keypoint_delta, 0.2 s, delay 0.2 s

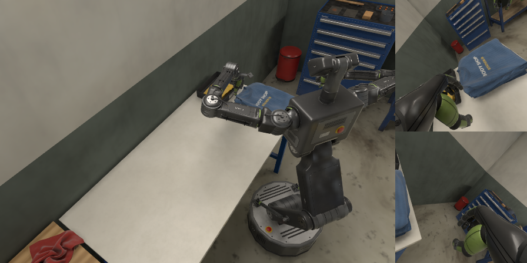R 718 1092 1417, -1 98 21, -3 -21 98, 31, tips 15 24 124, 21 70 125, 4 70 125, -13 71 122, -28 73 109. L 186 1026 1298, -4 100 -7, -45 -8 -89, 62, tips 15 -8 124, 21 -85 126, 4 -86 125, -12 -86 121, -27 -88 109. Base. Camera 1294, -4 73 69, 100 6 0

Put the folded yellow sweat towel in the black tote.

R494501504501500494501499503t500501500i500500500m500500500r500500500l500500500 L494504504499499495503499503t500500500i500500500m500500500r500500500l500500500 B480488500
